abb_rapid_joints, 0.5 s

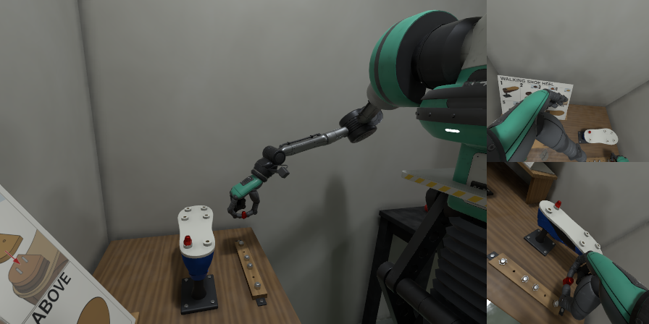R joints -33 52 11 110 46 -41 5, 352 -399 144, -1 0 -100, 99 11 -1, 5, tips 18 32 107, 18 60 108, 7 45 64, -10 42 57, -22 41 52. L joints 71 18 -25 100 57 -105 85, 497 30 646, -4 -73 -68, -93 -22 29, 96, tips 15 12 123, 21 -106 124, 4 -106 125, -13 -107 122, -28 -104 102. Torso joints 428. Base. Camera 514 262 494, -23 -94 -24, -97 23 2
T_ROB_R: MoveAbsJ [-33.4,51.5,10.7,110.2,46.3,-41.0,5.1], vmax, fine, tool0;
T_ROB_R: g_MoveTo 5.2;
T_ROB_R: Set_thumb [18.0,32.0,106.6];
T_ROB_R: Set_index [18.3,59.7,107.8];
T_ROB_R: Set_middle [6.7,44.8,63.9];
T_ROB_R: Set_ring [-9.9,41.6,57.5];
T_ROB_R: Set_little [-21.8,40.8,52.3];
T_ROB_L: MoveAbsJ [70.6,17.9,-25.0,99.6,56.7,-105.5,85.4], vmax, fine, tool0;
T_ROB_L: g_MoveTo 96.0;
T_ROB_L: Set_thumb [15.0,12.0,123.1];
T_ROB_L: Set_index [21.1,-105.6,124.2];
T_ROB_L: Set_middle [3.9,-106.2,125.3];
T_ROB_L: Set_ring [-12.6,-106.9,121.5];
T_ROB_L: Set_little [-28.1,-104.4,102.2];
Set_torso [428.4];
Set_base [0.0,0.0,0.0];

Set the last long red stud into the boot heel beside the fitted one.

T_ROB_R: MoveAbsJ [-4.9,62.4,-7.3,95.9,93.3,-60.4,-61.7], vmax, fine, tool0;
T_ROB_R: g_MoveTo 0.0;
T_ROB_R: Set_thumb [17.9,34.7,105.2];
T_ROB_R: Set_index [19.1,55.0,105.5];
T_ROB_R: Set_ring [-10.1,40.9,58.1];
T_ROB_R: Set_little [-21.4,40.8,52.3];
T_ROB_L: MoveAbsJ [70.9,17.8,-25.0,99.4,56.7,-105.6,85.4], vmax, fine, tool0;
Set_torso [427.0];
Set_base [0.0,0.1,0.0];
